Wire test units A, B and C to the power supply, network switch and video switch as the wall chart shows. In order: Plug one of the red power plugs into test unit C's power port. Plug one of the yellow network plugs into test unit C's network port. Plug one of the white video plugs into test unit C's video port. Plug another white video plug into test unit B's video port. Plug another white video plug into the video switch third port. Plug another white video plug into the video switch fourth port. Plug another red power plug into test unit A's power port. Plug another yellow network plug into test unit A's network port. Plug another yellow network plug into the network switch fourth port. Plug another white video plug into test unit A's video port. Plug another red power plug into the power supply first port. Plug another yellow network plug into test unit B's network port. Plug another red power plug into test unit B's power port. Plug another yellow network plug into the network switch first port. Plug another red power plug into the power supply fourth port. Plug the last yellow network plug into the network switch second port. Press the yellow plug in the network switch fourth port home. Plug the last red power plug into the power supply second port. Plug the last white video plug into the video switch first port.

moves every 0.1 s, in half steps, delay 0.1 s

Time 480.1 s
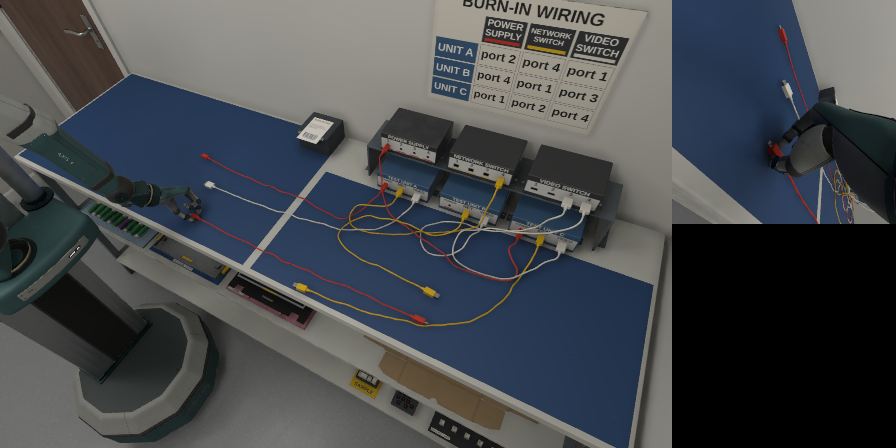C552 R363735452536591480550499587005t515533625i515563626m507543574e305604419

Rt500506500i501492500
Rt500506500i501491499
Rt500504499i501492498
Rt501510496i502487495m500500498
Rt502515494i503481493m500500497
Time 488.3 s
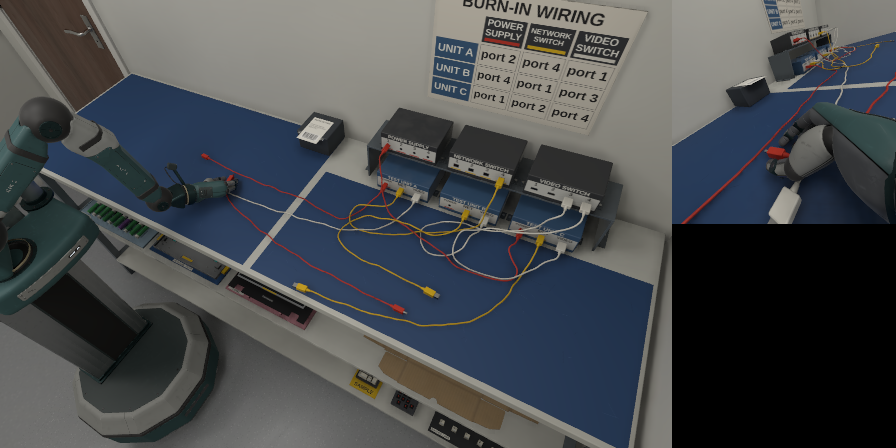C552 R384736488521551583597500475015t516526625i515569625m506544574e323628435

Rt499506500i500494500
Rt499506500i500494500
Rt499506500i500493500
Rt499506499i500492499
Rt499507499i501491499
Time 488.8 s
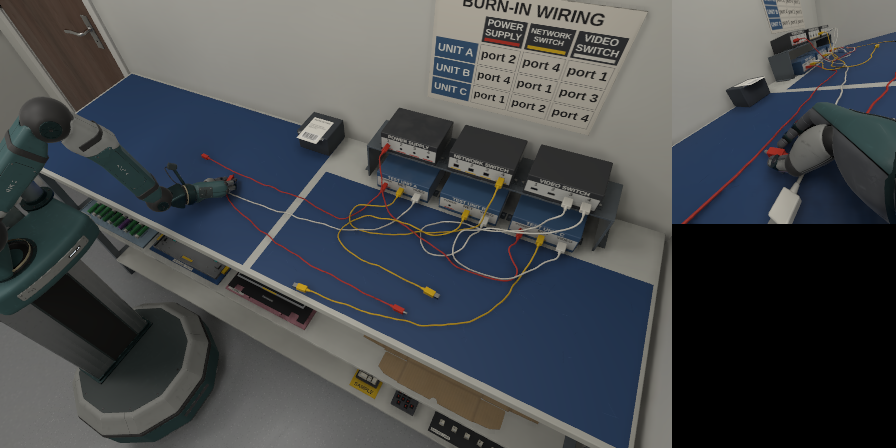C552 R384736488521551583597500475005t516533625i515562626m506544574e323628435

Rt499505499
Rt499507498i501493498m500500499
Rt500513495i502487495m500500497
Rt501519493i503482492
Rm500500497
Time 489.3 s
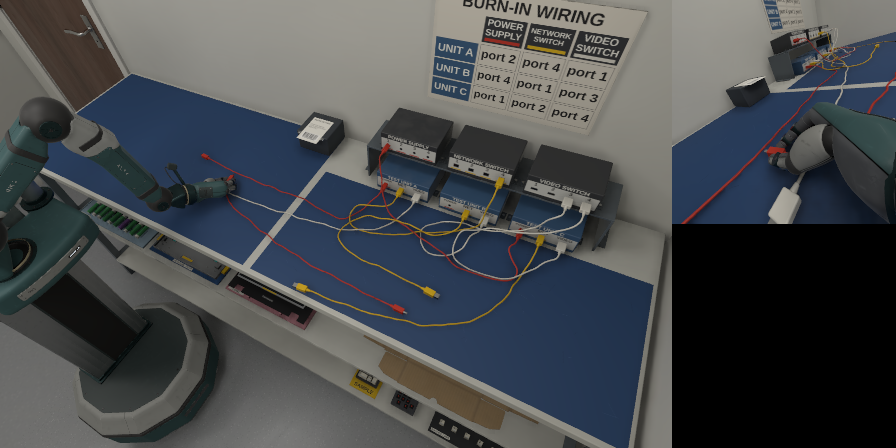C552 R384736488521551583597500475001t516535625i516558626m506544572e323628435

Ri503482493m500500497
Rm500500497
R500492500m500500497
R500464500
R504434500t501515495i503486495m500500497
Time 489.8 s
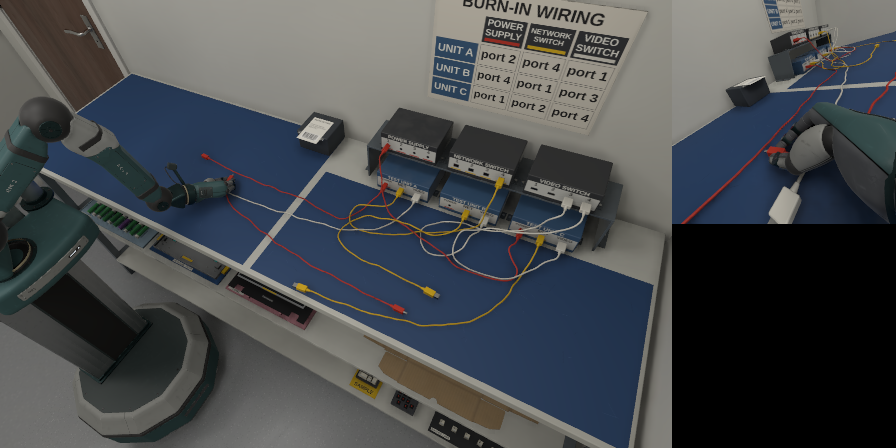C552 R384736488521551583597500475000t516536625i516558626m506544569e323627435

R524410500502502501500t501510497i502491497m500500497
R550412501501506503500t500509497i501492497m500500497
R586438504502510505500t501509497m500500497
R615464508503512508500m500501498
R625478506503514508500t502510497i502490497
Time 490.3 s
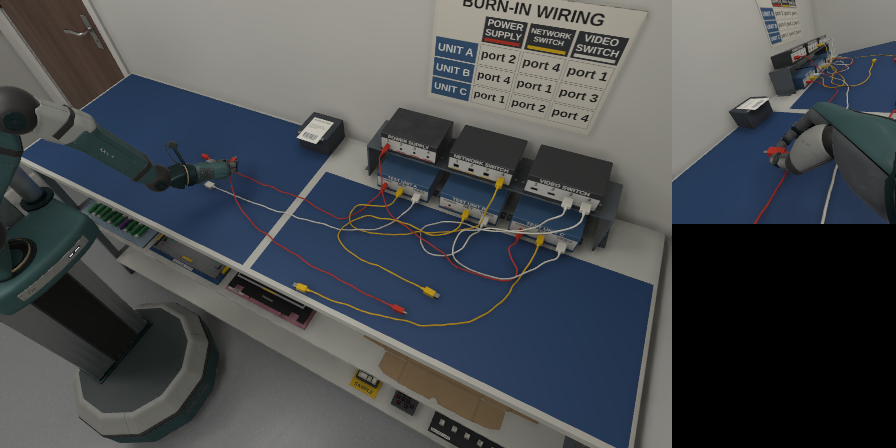C552 R395716488524551583596503471001t515535624i516559626m507544564e317616427

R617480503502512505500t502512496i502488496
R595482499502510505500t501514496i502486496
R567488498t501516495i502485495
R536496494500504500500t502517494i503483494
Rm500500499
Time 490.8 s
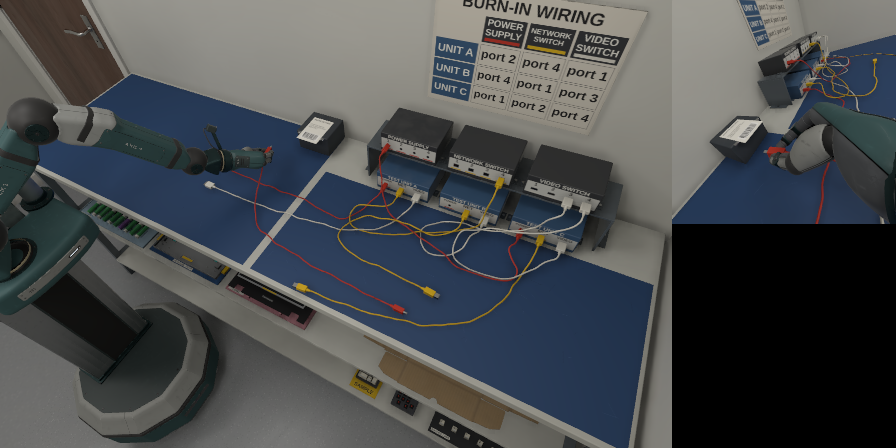C552 R423711490528551581592509462001t515536624i516558626m507545563e324623427

Rt502512496i502488496
Rt501508498i501491497
hold
hold
hold
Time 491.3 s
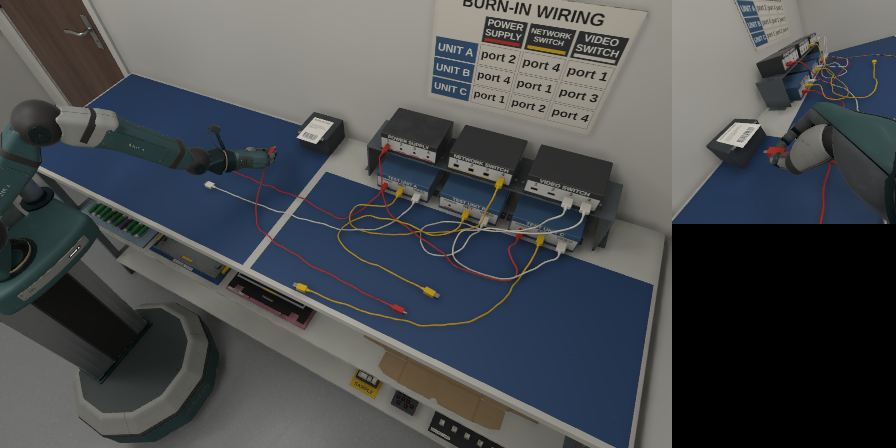C552 R424711490529551581592509462002t515535625i516558626m507545562e325624427

B501500500
B506500500
B515500500
B525500499
Rt502510497 B534500499
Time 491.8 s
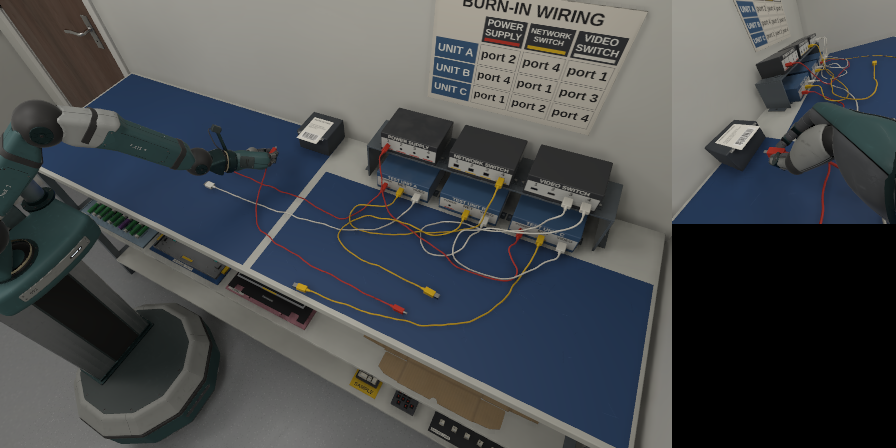C552 R426711488529551581592508462002t515535625i516558626m507545562e328624425

B542500499
B549500498
B556500498
B561500498
B565500498
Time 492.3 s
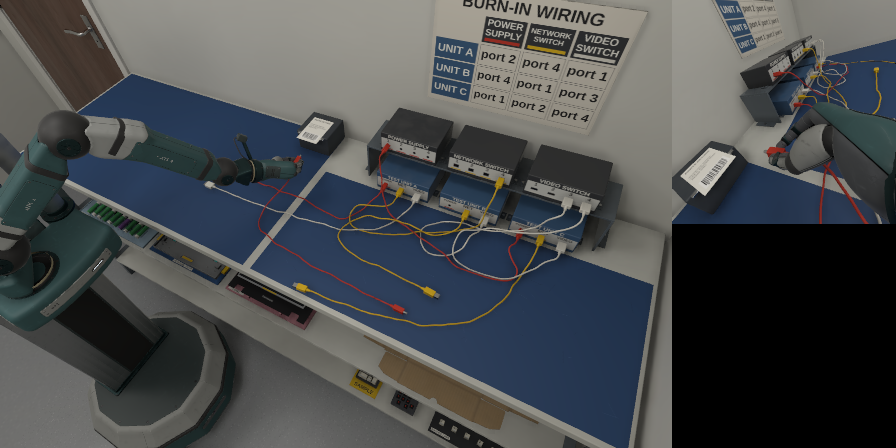C552 R448711476529551581592509461002t516535625i516558626m507545562e349624413

B567500498
B568500498
B568500498
B566500498
B563500498
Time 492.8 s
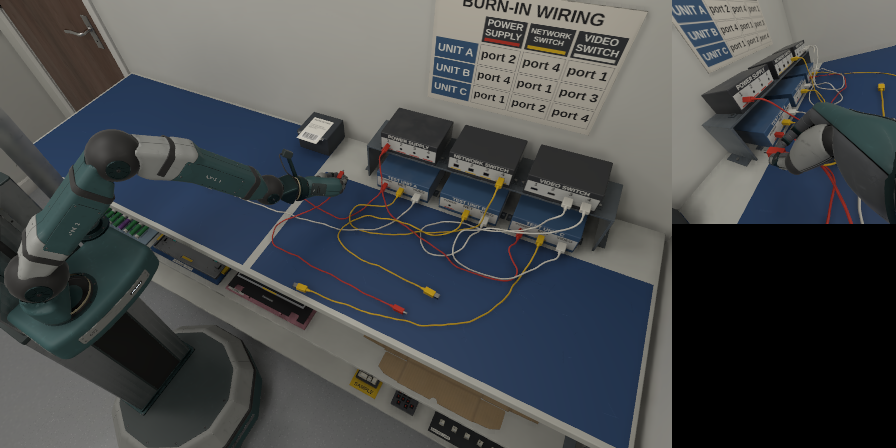C552 R481711456530551581592509461002t516535625i516558626m507545562e381624394

B559500498
B553500498
B546500499
B539500499
B531500499
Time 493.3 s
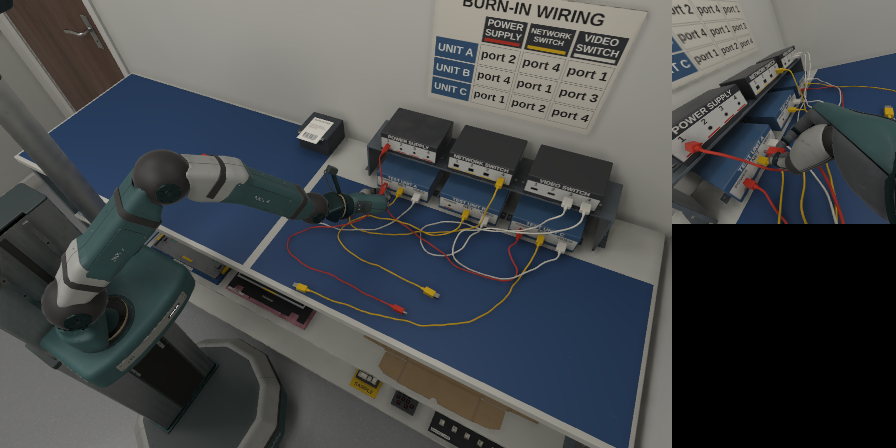C552 R508711439530551581591509460002t516535625i516558626m507545562e408624378

B521500499
B511500500
hold
hold
hold
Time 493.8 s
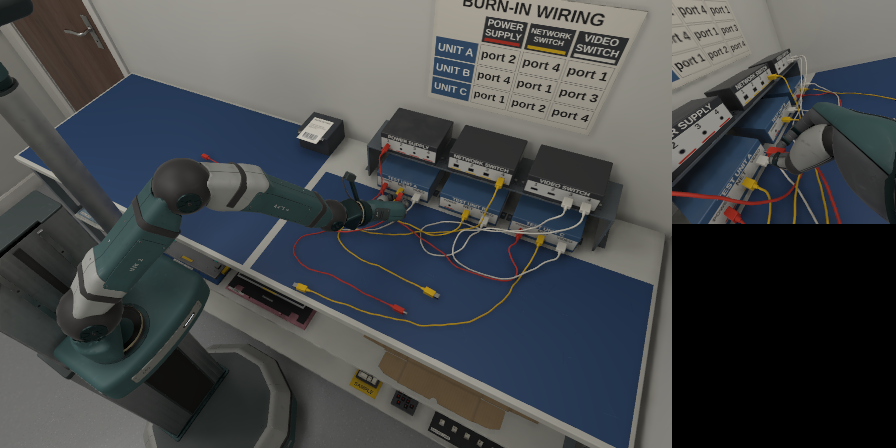C552 R517711434530551581591509460002t516535625i516558626m507545562e417624373

hold
R529518494500504500500
R561536491501506503500
R590554486500508504500t501511497
R605562482500510504500t502512496i502489496
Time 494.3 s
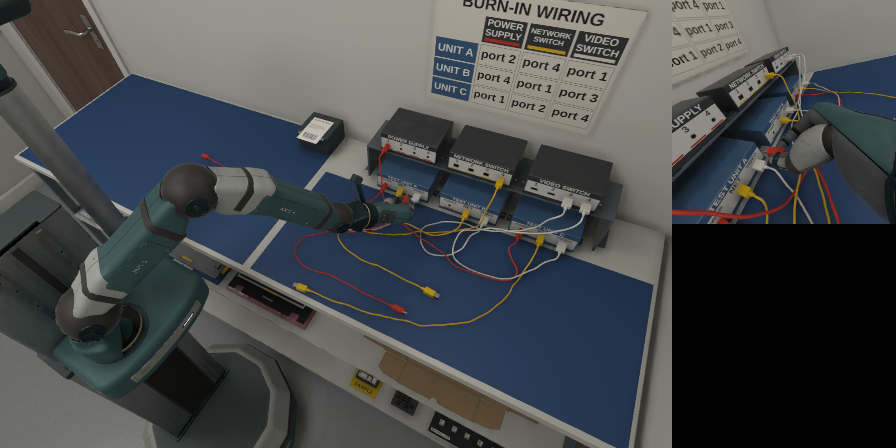C552 R526716433532551580590510457002t516535625i516558626m507545562e424634374

R603562485501510503500t502514495i502487496
R594554492501508503500t502515495i502486495
R567538508t502517494i503484494
R539524520500500500500t502518494i503482493
R518510513
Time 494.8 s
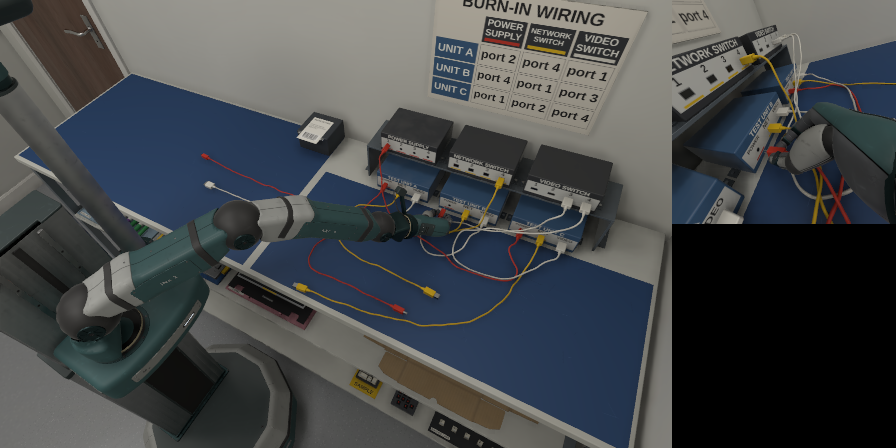C552 R548730433535552578587513453001t517536624i516559626m507545562e433657375

hold
Rt502515495i503485495
Rt501510497i502490497
R500500500t500508497i501491497
hold
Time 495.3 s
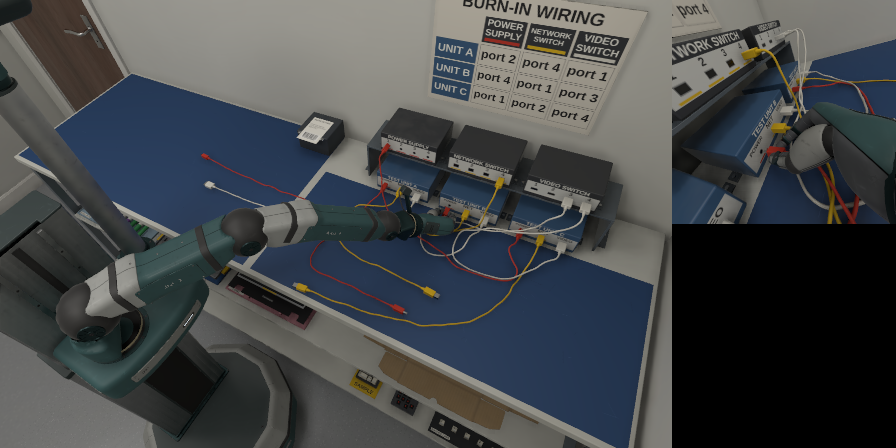C552 R550731435535552578587513453001t517536625i516559626m507545562e434662375

R499500502501500498500
R500500504499498497500t501509497
R502502505497498497500
R502500505
R502498505
